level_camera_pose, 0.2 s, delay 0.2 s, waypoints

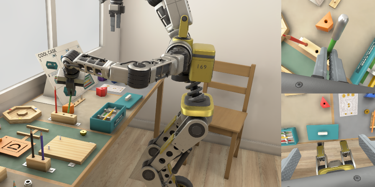R -119 256 1612, 0 100 0, 17 0 99, 110. L -286 500 1262, -14 87 48, 99 12 7, 6. Base. Camera 654, 2 36 93, 100 -6 0
R470564653500600500517500599110 L429625566486587548599512507006 B500500500

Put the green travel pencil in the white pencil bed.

L439628568486599508598515491000
